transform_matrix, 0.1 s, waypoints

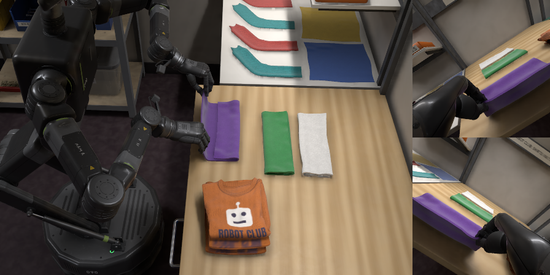R 452 -131 873, 32 16 -93, 94 5 33, 0, tips 15 45 124, 22 55 127, 3 50 126, -12 43 119, -27 49 110. L 456 111 875, 32 -17 -93, -94 6 -33, 0, tips 16 -37 125, 22 -51 126, 4 -50 126, -12 -42 119, -28 -49 109. Base. Camera 514 -1153 2009, -3 68 -74, 100 4 0
right matrix: -0.101 0.943 0.318 0.452 0.986 0.052 0.158 -0.131 0.132 0.330 -0.935 0.873; gripper: 0.000; thumb: 0.015 0.045 0.124; index: 0.022 0.055 0.127; middle: 0.003 0.050 0.126; ring: -0.012 0.043 0.119; little: -0.027 0.049 0.110
left matrix: -0.109 -0.942 0.319 0.456 -0.984 0.057 -0.168 0.111 0.140 -0.332 -0.933 0.875; gripper: 0.000; thumb: 0.016 -0.037 0.125; index: 0.022 -0.051 0.126; middle: 0.004 -0.050 0.126; ring: -0.012 -0.042 0.119; little: -0.028 -0.049 0.109
base: 0.000 0.000 0.000

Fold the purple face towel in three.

right matrix: -0.048 0.999 -0.023 0.492 0.985 0.051 0.166 -0.129 0.167 -0.014 -0.986 0.878; thumb: 0.021 0.088 0.097; index: 0.018 0.025 0.112; middle: 0.005 0.036 0.118; ring: -0.011 0.043 0.119
left matrix: -0.056 -0.998 -0.025 0.496 -0.985 0.059 -0.163 0.113 0.164 0.015 -0.986 0.880; thumb: 0.022 -0.084 0.097; index: 0.018 -0.023 0.111; middle: 0.005 -0.035 0.118; little: -0.028 -0.050 0.109
base: -0.001 0.001 0.000
